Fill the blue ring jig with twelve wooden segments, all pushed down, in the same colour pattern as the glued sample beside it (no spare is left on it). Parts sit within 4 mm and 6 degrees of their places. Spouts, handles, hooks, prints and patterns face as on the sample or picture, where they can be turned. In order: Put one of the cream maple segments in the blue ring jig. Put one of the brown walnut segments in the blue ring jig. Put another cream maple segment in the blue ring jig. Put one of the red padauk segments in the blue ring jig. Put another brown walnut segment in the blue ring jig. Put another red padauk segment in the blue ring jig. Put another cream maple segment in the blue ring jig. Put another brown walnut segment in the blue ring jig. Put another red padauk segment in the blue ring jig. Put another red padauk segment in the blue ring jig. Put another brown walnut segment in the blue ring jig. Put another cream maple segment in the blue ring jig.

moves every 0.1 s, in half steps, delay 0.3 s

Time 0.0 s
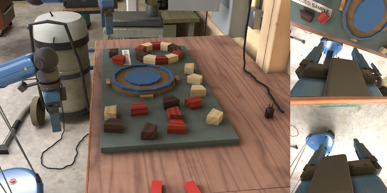C528 R423662497500600500528500404094e351627523 L459612596500600500528500404094e385578613

hold
R500494500 L500494500
R500480500e500482500 L500478500e500482500
R500464500e500464500 L500462500e500464500
R500456500e500456500 L498456500e500458500
R498462500e498458500 L498464500e498462500
R498474500e498470500 L498474500e498472500
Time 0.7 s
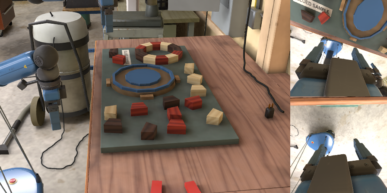C528 R423658497500600500528500404094e351624523 L460607596500600500528500404094e385573613

hold
hold
hold
hold
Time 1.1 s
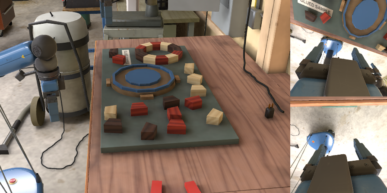C528 R423652497500600500528500404094e351618523 L459601596500600500528500404094e385568613

hold
R490484518500502494463 L506498514500502498463
R480470538500506488500 L512498530502502494500
R472460554500508484500 L518500548502504492500
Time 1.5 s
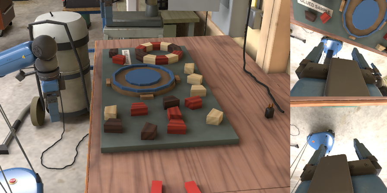C528 R423652497500600500528500404094e351618523 L459602596500600500528500404094e385568613

R468456562500510482500 L522500558502504490500
R466462566502510486500 L520500552502504490500
R468472564504508490500 L514500536
R474486552504506494500 L510500518502502496500
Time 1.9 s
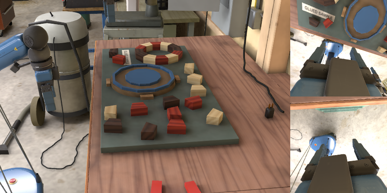C528 R419646506510600499523497403080e344619526 L463602603504600501526500403075e385568616

R482498536502504498500 L506498506
R490502520502502502500
R496500508502502502500
R498500504
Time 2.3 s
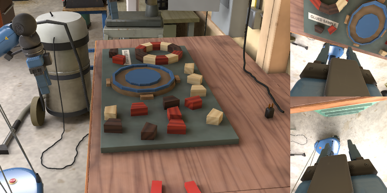C528 R412640519517599500517497402057e333619529 L466602610509600502524500403057e386569620

hold
hold
hold
hold
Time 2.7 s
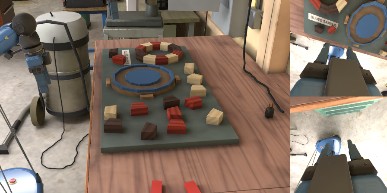C528 R412641521516599501516498401057e331619529 L466602610509600502524500403057e386569620

hold
B501499500
B504497499
B507494497
B511491496
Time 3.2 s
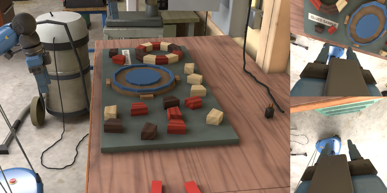C528 R412641521516599501516498401057e331619529 L466602610509600502524500403057e386569620

B515488495
B519485493
B523482492
R502500498 B525480491
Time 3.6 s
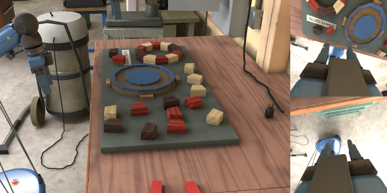C528 R416640518516599500515498401057e336619526 L471601606509600502523500403057e392569617

B527478490
B529476490
B532475489
B533474488
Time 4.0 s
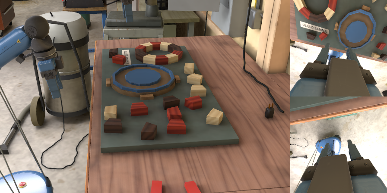C528 R426641510516599500513498401057e345619522 L483602598509600502520500402057e402569611

B534473488
B535472488
B535472488
B534472487
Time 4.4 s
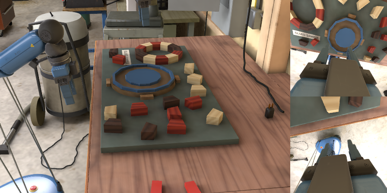C528 R440641499516599499509498400057e359619513 L501602584509600502517500401057e419569601

B534472488
B533473488
B531475489
B529477490
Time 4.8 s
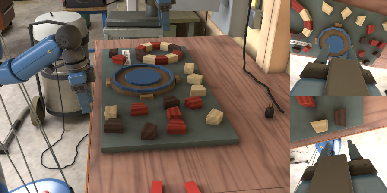C528 R458641484516599499505498400057e379619501 L522602567509600501513500401057e443569585

B527479491
B525481491
B521483492
B518485494
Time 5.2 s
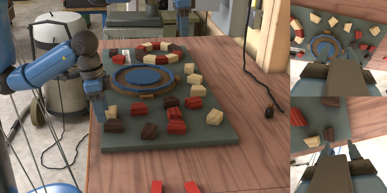C528 R469641473516599499502498400057e389619494 L535602554509600501510500400057e455569577

B514488495
B511491496
B507495497
hold
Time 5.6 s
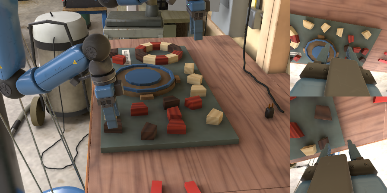C528 R478641465516599498500498400057e400619486 L546602544509600501508500400057e469569567

hold
hold
hold
hold
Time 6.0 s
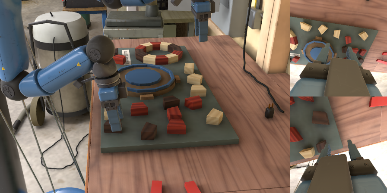C528 R480641463516599498499498400057e402619485 L549602542509600501507500400057e471569565

hold
hold
hold
hold
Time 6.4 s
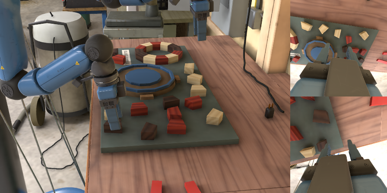C528 R479640464516599498499498400057e402619485 L548602543509600501507500400057e471569565

hold
R495498515500502500500 L502520510
R491500530 L507546515500502498500
R489500541502504500500 L506574513499502496500
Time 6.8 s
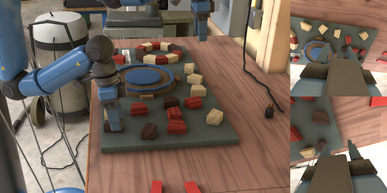C528 R479641463516599498499498400057e402619485 L548602542509600501507500400057e471569565

R488500547502506500500 L503594508501502496500
R486502549502504502500 L501602504501502496500
R486504549503504504500 L500600500499502494500
R488512545503504506500 L500598500499502494500
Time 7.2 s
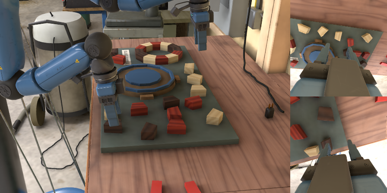C528 R477641472516599498496499400057e397619485 L549617545511599501506500400057e468575567

R491520538503504508500 L500590502
R493522528503504508500 L500570502501500496500
R497520517501502506500 L500548500
R497512507501502504500 L500526498500502498500
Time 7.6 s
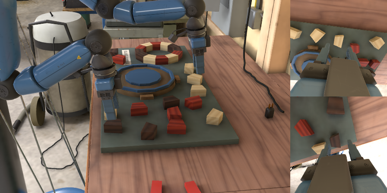C528 R475643481513599499494500400057e395618484 L549636545514599501504500400057e465580568

R498504502 L500512500
L498504500
hold
R500500500
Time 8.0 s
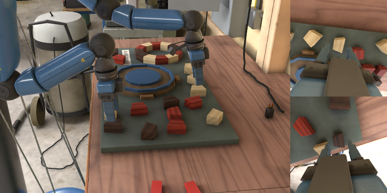C528 R474646484509600500491500400057e395618483 L549646545516599501504500400057e464581568

hold
L500502500
L500516500
L498530498
L498538498
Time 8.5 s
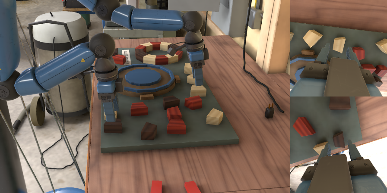C528 R474646484509600500491501400057e395618483 L549646545516599501504500400057e464581568

L498536498
L500526500
L500514500
L500506500
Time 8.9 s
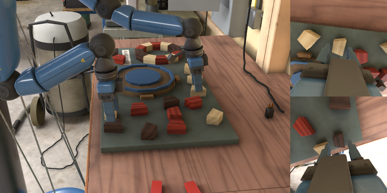C528 R474646484509600500491501400057e395618483 L549653545515599501504500400057e465580568

hold
hold
hold
L500500500500500500460
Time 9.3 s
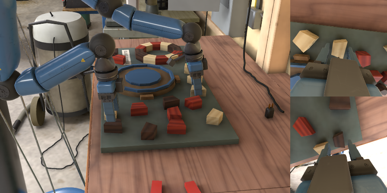C528 R474646484509600500491501400057e395618483 L549656545516599501504500400057e466578568

L500500500500500500460
L500498500500500500460
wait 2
L498500500500500500460
L498500500500500500490
L500500500500500500490
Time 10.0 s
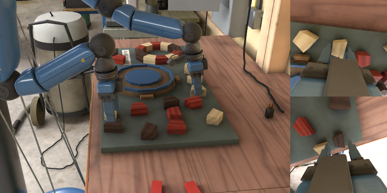C528 R474646484509600500491501400057e395618483 L549656545516599501504500400042e466578568

L500486500500500500490
L500460500
L490440502500506500500
L472432503500512500500
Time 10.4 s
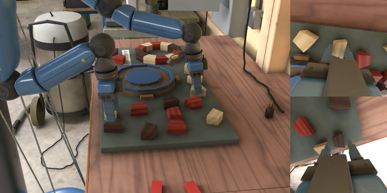C528 R474646484509600500491501400057e395618483 L549656545516599501504500400038e466578568

L448440505500514502500
L426462507500516502500
L410484508500518502500
L404496509500518502500
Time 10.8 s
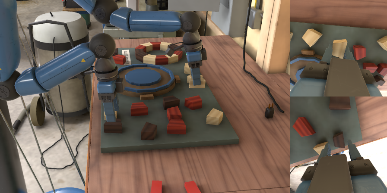C528 R474646484509600500491501400057e395618483 L546645545516599500499500400038e461586569

L402500507500518502500
L402502507500518500500
L404502509500518500500
L404502509500518502500
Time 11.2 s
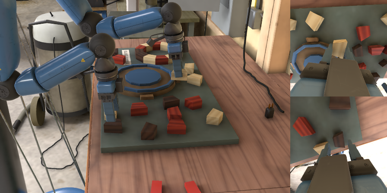C528 R474646484509600500491501400057e395618483 L528639547515599498486500401038e446600573

L404502507500518502500
L408504508500518502500
L420504508500516500500
L440504505500512500500
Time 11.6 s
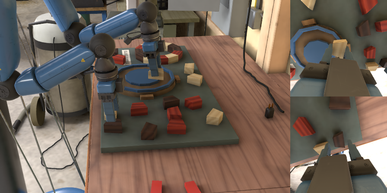C528 R474646484509600500491501400057e395618483 L505639549515599495472500404038e425613578

L458504503500508502500
L478504502
L492502499500502500500
L498504498
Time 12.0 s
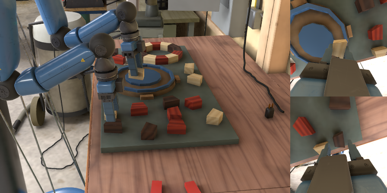C528 R474646484509600500491501400057e395618483 L489640550515599494462500408038e413616582

L500506500
hold
hold
hold
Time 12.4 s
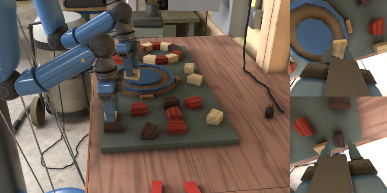C528 R474646484509600500491501400057e395618483 L487641550514599494460500408038e412617583

R498516500501500508500 L498514500
R498534500500500514500 L496528501
R500540500500500512500 L498528500
R502536500499500506500 L500526500
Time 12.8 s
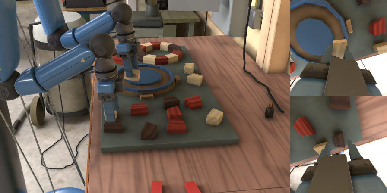C528 R474648484506600500491501400057e396618483 L487643550514599494460500408038e411617583

R500526498 L500528500
R498516500500500502500 L498528500
R498506500 L498528500
L498528500
